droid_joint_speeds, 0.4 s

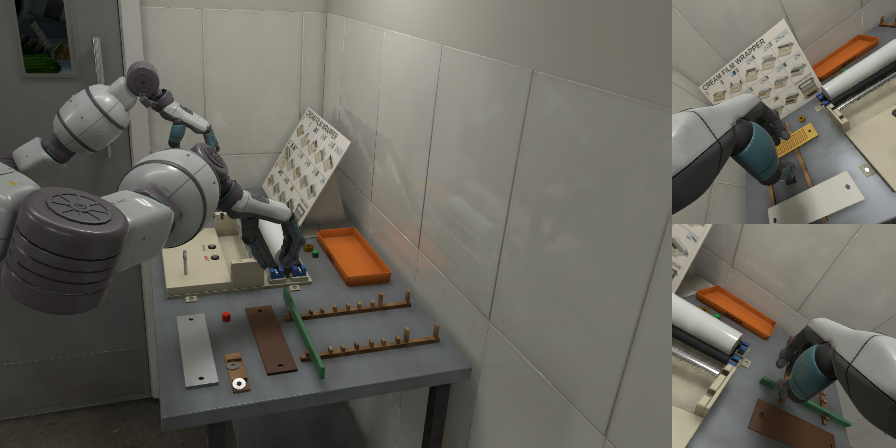R joints 84 36 -86 106 24 -73 79, 746 -36 918, 15 0 -99, 99 1 15, 21, tips 21 38 153, 34 79 155, 9 79 154. L joints 27 33 16 114 35 -91 1, 623 473 970, 0 0 -100, -100 -1 0, 41, tips 21 -28 153, 33 -89 154, 9 -89 154. Torso joints 517. Base. Camera 523 -1140 1476, 28 88 -39, 96 -28 5

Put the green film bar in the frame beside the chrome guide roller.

[0.02, 0.36, 0.02, -0.02, 0.20, 0.31, -0.25, 0.82, 0.000, 0.000, 0.000, 0.000, 0.000, 0.000, 0.000, 0.000, 0.000, 0.00, 0.00, 0.00, 0.00, 0.00, 0.00, 0.00, 0.66, 0.000, 0.000, 0.000, 0.000, 0.000, 0.000, 0.000, 0.000, 0.000, 0.001, 0.000, 0.000, 0.000]
